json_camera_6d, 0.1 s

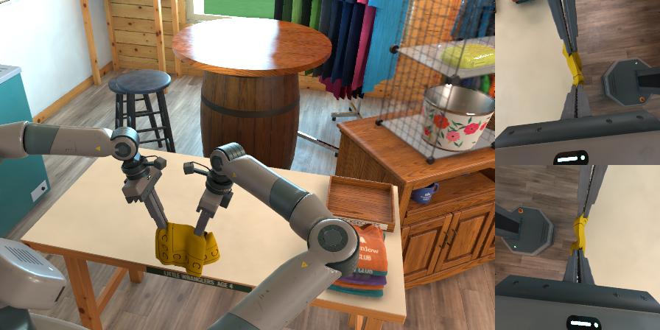R -132 178 1249, -33 74 58, 23 -54 81, 3. L -238 162 1268, 28 84 47, -23 53 -82, 3. Base. Camera 1045, 2 -83 -55
{"right": {"position": [-0.132, 0.178, 1.249], "rotation": [-0.915, -0.403, -0.004, 0.232, -0.535, 0.812], "gripper": 0.003}, "left": {"position": [-0.238, 0.162, 1.268], "rotation": [0.932, -0.126, -0.340, -0.226, 0.533, -0.816], "gripper": 0.003}, "base": [0.000, 0.000, 0.000]}

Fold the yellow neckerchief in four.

{"right": {"position": [-0.135, 0.216, 1.262], "rotation": [-0.915, -0.402, -0.004, 0.230, -0.532, 0.815], "gripper": 0.006}, "left": {"position": [-0.241, 0.200, 1.282], "rotation": [0.932, -0.126, -0.340, -0.226, 0.529, -0.818], "gripper": 0.000}, "base": [0.000, 0.000, 0.000]}
